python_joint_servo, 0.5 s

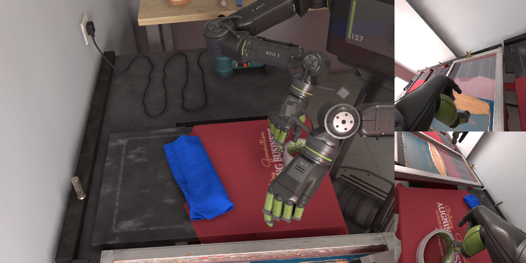R joints 75 28 -89 127 40 -101 98, 401 -54 94, -1 -1 -100, 100 -8 -1, 22, tips 15 21 125, 16 72 125, 6 44 74, -10 40 66, -22 39 60. L joints 93 27 -89 74 -121 61 -130, 677 115 203, 13 -2 -99, -99 9 -14, 28, tips 15 -17 124, 15 -77 125, 6 -44 74, -10 -41 66, -21 -39 60. Torso joints 396. Camera 1164 428 946, -50 -55 -66, -68 72 -8
right.servo_j([1.311, 0.488, -1.551, 2.219, 0.698, -1.765, 1.718])
right.gripper.move(0.022)
right.move_thumb(0.015, 0.021, 0.125)
right.move_index(0.016, 0.072, 0.125)
right.move_middle(0.006, 0.044, 0.074)
right.move_ring(-0.010, 0.040, 0.066)
right.move_little(-0.022, 0.039, 0.060)
left.servo_j([1.616, 0.465, -1.548, 1.287, -2.112, 1.057, -2.273])
left.gripper.move(0.028)
left.move_thumb(0.015, -0.017, 0.124)
left.move_index(0.015, -0.077, 0.125)
left.move_middle(0.006, -0.044, 0.074)
left.move_ring(-0.010, -0.041, 0.066)
left.move_little(-0.021, -0.039, 0.060)
torso.move(0.396)

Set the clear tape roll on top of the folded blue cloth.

right.servo_j([1.220, 0.446, -1.655, 2.128, 0.546, -1.682, 1.753])
right.move_thumb(0.016, 0.021, 0.125)
right.move_index(0.016, 0.071, 0.125)
right.move_middle(0.007, 0.044, 0.074)
right.move_little(-0.021, 0.039, 0.060)
left.servo_j([1.614, 0.466, -1.549, 1.288, -2.114, 1.055, -2.271])
left.move_thumb(0.015, -0.018, 0.124)
left.move_index(0.015, -0.077, 0.126)
left.move_ring(-0.010, -0.040, 0.066)
left.move_little(-0.021, -0.039, 0.059)
torso.move(0.397)
